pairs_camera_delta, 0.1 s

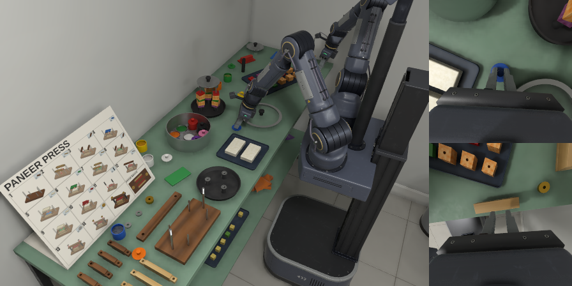R 579 -417 1948, -19 66 73, 55 -55 63, 22. L 105 -86 1675, -36 65 66, 17 -65 74, 14. Base. Camera 1067, 1 -75 -66

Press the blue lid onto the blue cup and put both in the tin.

R: position x=+0 y=+0 z=+0 | L: position x=+0 y=-9 z=-11 grip=-14
